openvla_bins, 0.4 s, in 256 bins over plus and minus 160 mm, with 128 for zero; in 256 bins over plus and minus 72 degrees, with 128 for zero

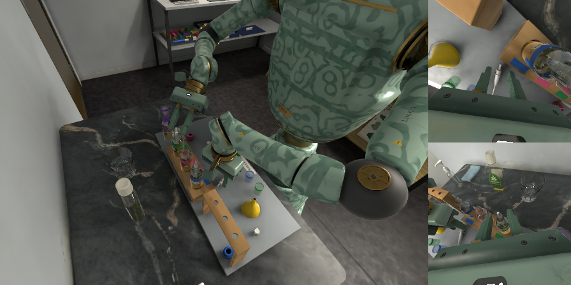R -113 -43 656, -39 92 -10, -90 -35 26, 32. L 18 113 656, -5 67 74, -77 -50 40, 36. Base. Camera 607, 6 -67 -74

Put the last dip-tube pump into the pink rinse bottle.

128 128 128 128 128 128 73 127 139 140 128 128 128 83 128 128 128
